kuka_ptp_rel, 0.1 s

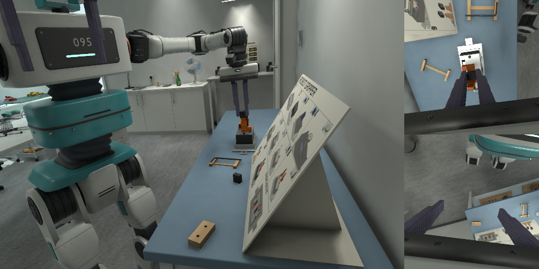R joints 127 35 -84 115 -50 101 -95, 300 -115 363, 0 0 -100, 0 100 0, 128. L joints 76 85 -76 117 87 -89 146, 371 415 132, 4 2 -100, -90 -42 -5, 20. Torso joints 389. Base. Camera 811 -336 351, -62 72 -32, 78 62 -10

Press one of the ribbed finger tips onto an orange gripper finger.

R: PTP_REL {A1 0.03, A2 0.05, A3 0.03, A4 0.06, A5 0.03, A6 0.00, A7 0.02}
L: PTP_REL {A1 -0.50, A2 0.03, A3 -0.27, A4 0.08, A5 -0.40, A6 0.68, A7 0.09}
L: GRIP(0.0)
